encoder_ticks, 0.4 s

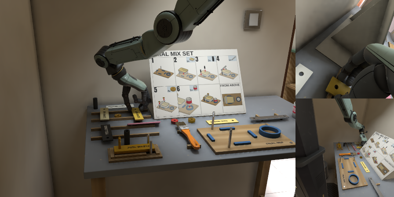R joints 11 39 35 -29 -97 133, 592 -209 33, 2 -2 -100, -77 -64 0, 30, tips 20 32 149, 31 81 150, 8 81 150, -13 49 80. Torso joints 824. Base. Camera 13 766 472, 44 -83 -33, -88 -47 1
2168,2487,2446,1721,944,3557,30,20,32,149,31,81,150,8,81,150,-13,49,80,824,0,0,2048

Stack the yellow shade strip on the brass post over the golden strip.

2168,2488,2444,1721,944,3558,16,20,40,149,31,73,150,8,74,150,-13,49,80,824,0,0,2048
